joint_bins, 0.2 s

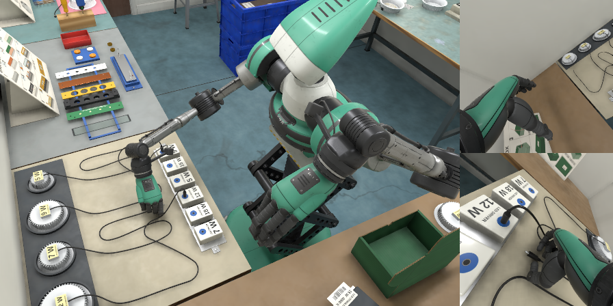R joints 57 14 -43 62 72 -78 -63, 563 -33 4, 0 -2 -100, 1 100 -2, 14, tips 18 26 106, 17 67 107, 7 44 74, -10 40 66, -22 39 60. L joints 13 116 29 86 113 -87 8, 426 442 505, 0 0 -100, -100 0 0, 96, tips 15 12 123, 21 -106 124, 4 -106 125, -13 -107 122, -28 -104 102. Torso joints 244. Base. Camera 709 743 1089, -33 -61 -72, -90 43 5

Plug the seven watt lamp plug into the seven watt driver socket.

127 126 127 124 127 131 125 38 128 128 128 128 128 128 128 128 128 128 128 128 128 128 128 128 128 128 128 128 128 128 255 128 128 128 128 128 128 128 128 128 128 128 128 128 128 128 128 128 128 128
